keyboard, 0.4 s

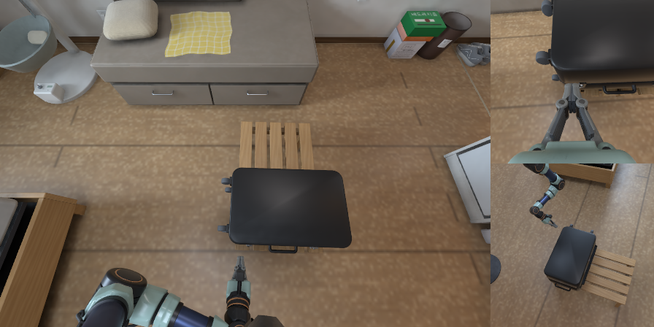R -17 765 -77, 3 71 71, 100 0 -4, 0. Base. Camera 1333, 0 93 36, 100 0 0

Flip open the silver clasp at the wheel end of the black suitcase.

> f36
